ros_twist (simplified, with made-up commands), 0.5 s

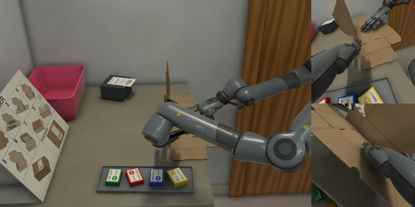R 524 -104 744, 23 11 -97, 84 47 26, 29, tips 58 103 74, 33 142 97, 6 153 101, -22 144 98. L 557 216 822, -27 -12 -95, -44 90 2, 18, tips 53 -105 74, 31 -127 111, 6 -151 104, -22 -144 97. Base. Camera 315 1142 1577, 27 -82 -50, -95 -30 -3

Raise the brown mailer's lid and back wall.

right_twist: {linear: {x: 0.000, y: 0.000, z: 0.000}, angular: {x: 0.00, y: 0.00, z: 0.00}}
right_gripper: {position: 0.013}
right_thumb: {thumb_x: 0.000, thumb_y: 0.000, thumb_z: 0.000}
right_index: {index_x: 0.000, index_y: 0.001, index_z: -0.002}
right_middle: {middle_x: 0.000, middle_y: -0.003, middle_z: 0.002}
right_ring: {ring_x: 0.000, ring_y: 0.003, ring_z: -0.002}
left_twist: {linear: {x: -0.085, y: 0.023, z: 0.005}, angular: {x: 0.42, y: -0.35, z: -0.23}}
left_gripper: {position: 0.028}
left_thumb: {thumb_x: 0.006, thumb_y: 0.001, thumb_z: 0.000}
left_index: {index_x: 0.004, index_y: -0.025, index_z: -0.022}
left_middle: {middle_x: 0.000, middle_y: 0.000, middle_z: 0.000}
left_ring: {ring_x: 0.000, ring_y: 0.000, ring_z: 0.000}
cmd_vel: {linear: {x: 0.000, y: 0.000}, angular: {z: 0.000}}
